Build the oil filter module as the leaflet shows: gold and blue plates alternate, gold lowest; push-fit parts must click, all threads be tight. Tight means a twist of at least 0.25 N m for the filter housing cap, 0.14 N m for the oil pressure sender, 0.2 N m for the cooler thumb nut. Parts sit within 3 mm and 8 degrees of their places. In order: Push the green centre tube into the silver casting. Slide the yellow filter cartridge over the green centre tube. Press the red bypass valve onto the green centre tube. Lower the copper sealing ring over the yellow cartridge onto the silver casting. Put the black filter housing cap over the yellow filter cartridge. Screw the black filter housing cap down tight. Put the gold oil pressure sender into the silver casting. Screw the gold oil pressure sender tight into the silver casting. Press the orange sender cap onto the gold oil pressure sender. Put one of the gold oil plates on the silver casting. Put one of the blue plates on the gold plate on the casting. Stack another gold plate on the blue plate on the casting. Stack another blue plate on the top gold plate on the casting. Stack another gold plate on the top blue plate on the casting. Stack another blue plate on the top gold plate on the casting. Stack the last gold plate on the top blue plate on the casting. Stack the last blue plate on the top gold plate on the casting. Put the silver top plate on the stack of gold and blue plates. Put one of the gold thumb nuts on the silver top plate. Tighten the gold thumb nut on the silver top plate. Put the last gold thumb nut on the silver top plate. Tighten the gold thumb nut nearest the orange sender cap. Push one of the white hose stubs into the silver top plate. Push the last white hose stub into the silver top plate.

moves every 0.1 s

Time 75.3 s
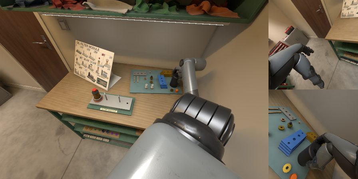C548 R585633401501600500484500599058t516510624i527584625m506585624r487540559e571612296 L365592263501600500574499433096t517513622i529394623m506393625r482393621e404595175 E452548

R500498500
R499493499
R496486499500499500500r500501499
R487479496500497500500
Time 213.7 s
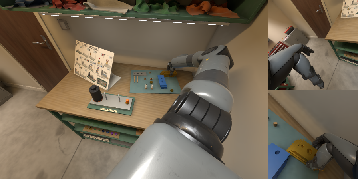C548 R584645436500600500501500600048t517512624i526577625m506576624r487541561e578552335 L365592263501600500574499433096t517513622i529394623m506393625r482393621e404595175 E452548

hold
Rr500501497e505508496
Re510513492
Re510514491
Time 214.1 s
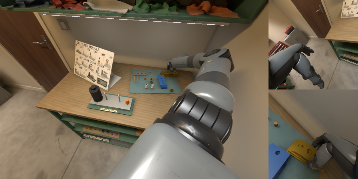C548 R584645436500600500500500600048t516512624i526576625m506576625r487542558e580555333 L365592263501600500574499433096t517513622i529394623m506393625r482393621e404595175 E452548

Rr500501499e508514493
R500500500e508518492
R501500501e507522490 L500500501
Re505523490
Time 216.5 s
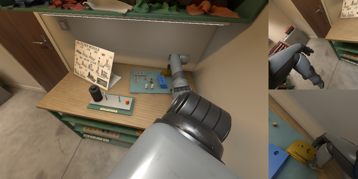C548 R585645436500600500501500600048t518512624i526576625m506576625r486543557e561596327 L365592263501600500574499433096t517513622i529394623m506393625r482393621e404595175 E452548

R495486496
R485482490501501500500
R474481482
R464484475500501500500t501526496
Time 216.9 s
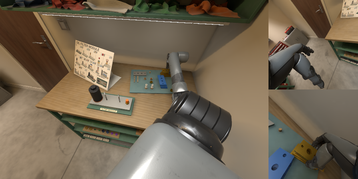C548 R578638432500600501501499600048t518511624i526576625m506576625r486542557e560602321 L365592263501600500574499433096t517513622i529394623m506393625r482393621e404595175 E452548

R458487472499502500500
R456490471499502500500
R456491471499502500500
R455491471
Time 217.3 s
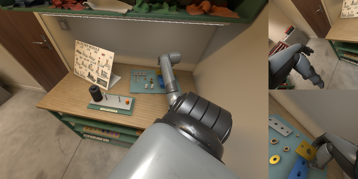C548 R560633420501600501505499600048t517511624i526576625m506576625r486542557e555612311 L365592263501600500574499433096t517513622i529394623m506393625r482393621e404595176 E452548

R455491471499501501500
R456492470499502501500
R456492470499502500500
R455492471499502500500
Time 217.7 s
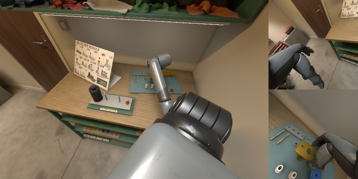C548 R541630407500600501507499600048t517511624i526576625m506576625r486542557e548618302 L365592263501600500574499433096t517513622i529394623m506393625r482393621e404595176 E452548

R455492471
R454492471500501500500
R455491471500502500500e491504488
R455491471e496502491
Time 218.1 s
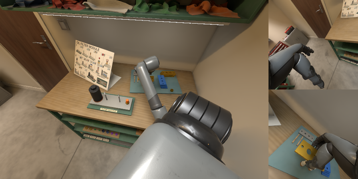C548 R522626395500600501510499599048t517511624i526576625m506576625r486542557e542621295 L365592263501600500574499433096t517513622i529394623m506393625r482393621e404595176 E452548

R456492471499501500500e501501496
R456493471499502500500e498501498
R455492471e495500501
R454491471499501501500e495499505
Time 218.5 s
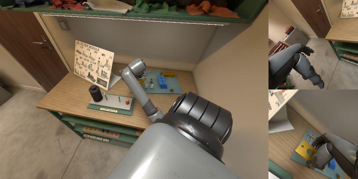C548 R503623382501600501513499599048t517511624i526576625m506576625r486542557e541622293 L365592263501600500574499433096t517513622i529394623m506393625r482393621e404595175 E452548

R455492471499502501500e489500505
R456492471499502500500e480500503
R455491471499501500500e483498508
R456492470499501500500e484497510
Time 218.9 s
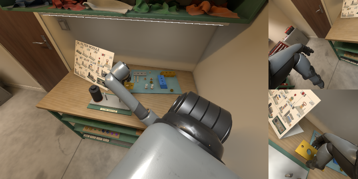C548 R483619370500600501515499599048t517511624i526576625m506576625r486542557e535622296 L365592263501600500574499433096t517513622i529394623m506393625r482393621e404595175 E452548

R459495472499502500500e479498506
R461497475
R468500479500501500500
R479506486
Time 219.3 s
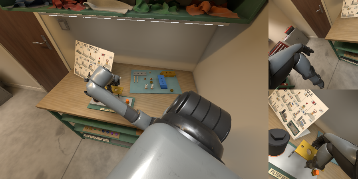C548 R467618359500600501518499598048t517511624i526576625m506576625r486542557e526621297 L365592263501600500574499433096t517513622i529394623m506393625r482393621e405595175 E452548

R489509493
R497506497
R500502499
R500500500
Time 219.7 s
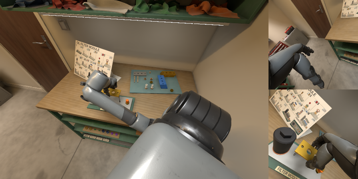C548 R464621357500600500518499598048t517511624i526576625m506576625r486542557e525621295 L365592263501600500574499433096t517513622i529394623m506393625r482393621e404595175 E452548

hold
hold
hold
R501504500500499500500
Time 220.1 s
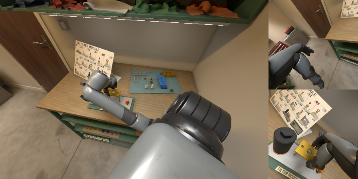C548 R464621357500600500518500598048t517511624i526576625m506576625r486542557e526621295 L365592263501600500574499433096t517513622i529394623m506393625r482393621e405595175 E452548

R501508500500498500500t501526496
R501507500
R501504500
R501502501
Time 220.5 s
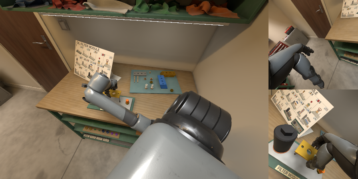C548 R464624357500600500516500599048t516512624i526576625m506576625r486542557e527622294 L365592263501600500574499433096t517513622i529394623m506393625r482393621e404595175 E452548

hold
R501500500
R501500499
R500501498
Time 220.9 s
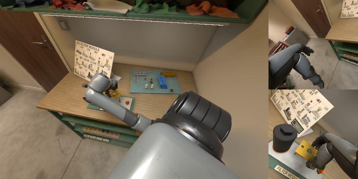C548 R465624357500600500516500599048t516512624i526576625m506576625r486542557e528622294 L365592263501600500574499433096t517513622i529394623m506393625r482393621e404595175 E452548

R499501498
R498500500
R499500501
hold
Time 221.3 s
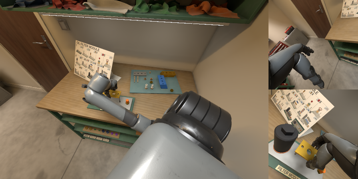C548 R464625357500600500516500599048t516512624i526576625m506576625r486542557e528622294 L365592263501600500574499433096t517513622i529394623m506393625r482393621e405595175 E452548

R501501501
hold
R501501500
hold
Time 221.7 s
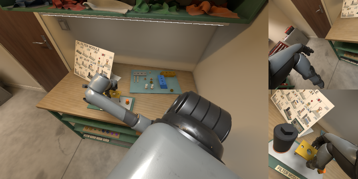C548 R465625357500600500516500599048t516512624i526576625m506576625r486542557e528622294 L365592263501600500574499433096t517513622i529394623m506393625r482393621e404595175 E452548

R500500499
hold
R500500500
hold
hold
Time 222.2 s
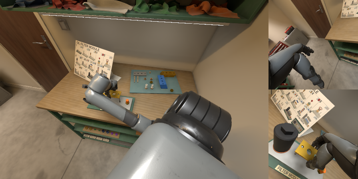C548 R464625357500600500516500599048t516512624i526576625m506576625r486542557e528622293 L365592263501600500574499433096t517513622i529394623m506393625r482393621e404595175 E452548

R500506500
R500514500e508502498
R501522499t503526496e514501501
R501525500e518500503
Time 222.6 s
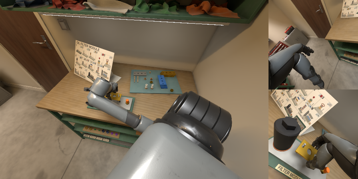C548 R465632357500600500516500599048t516512624i526576625m506576625r486542557e531622293 L365592263501600500574499433096t517513622i529394623m506393625r482393621e404595176 E452548

R500528500e516500500
R500526500e511501496
R500519499e507501496
R500511500
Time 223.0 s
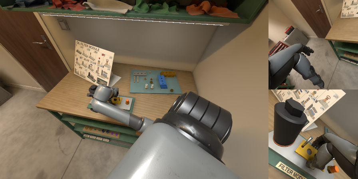C548 R465642357500600500516500599048t517512624i526576625m506576625r486542557e536622292 L365592263501600500574499433096t517513622i529394623m506393625r482393621e404595175 E452548

hold
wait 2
R500500499t501513499i500494499m500494498
Rt499500500i500499500m500499500
R500499500t500499500i500501500m500501500
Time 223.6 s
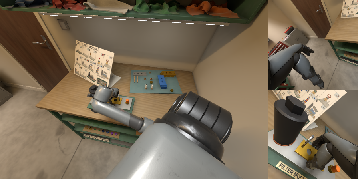C548 R465643357500600500516500599050t517511624i526577625m506577625r486542557e537622292 L365592263501600500574499433096t517513622i529394623m506393625r482393621e404595175 E452548

Rt500499500i500501500m500502500
Rt500499500i500502500m500502500
Rt500498500i500503500m500503500
Rt500493500i501509500m500510500r500499504
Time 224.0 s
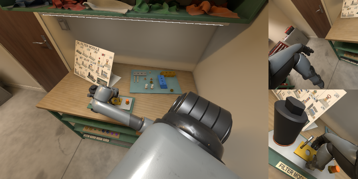C548 R464643357500600500516500599054t516508624i527579625m506579625r486542557e536622292 L365592263501600500574499433096t517513622i529394623m506393625r482393621e404595176 E452548

Rt500489500i501514500m500514500r500499505
Ri501513500m500513500r500499505
Rr500499505
Rt500499500r500499505
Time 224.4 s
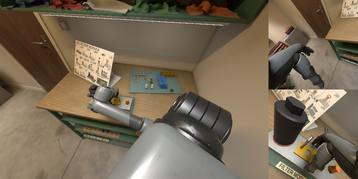C548 R464643357500600500516500599080t516498624i528594625m506594625r487541563e536622292 L365592263501600500574499433096t517513622i529394623m506393625r482393621e404595175 E452548

hold
R500497500
R500491500
R501480501500503500500
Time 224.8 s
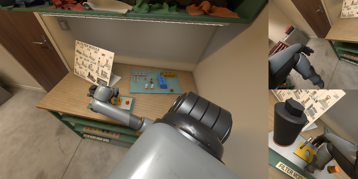C548 R464641357500600500516500599081t516498624i528595625m506595625r487540566e536622293 L365592263501600500574499433096t517513622i529394623m506393625r482393621e404595175 E452548

R503467503500509500500
R509460508500513500500
R517460516499515500500
R526467525499517500500e482495513 L500500500
